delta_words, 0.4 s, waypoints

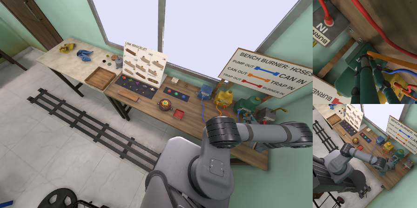R 712 812 336, 43 44 79, -21 90 -39, 26. Base. Head 28 62. Camera 869, 0 88 47, 100 0 0

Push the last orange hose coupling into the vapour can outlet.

R left 20 up 40 near 30 open 34 B500500501 E501500
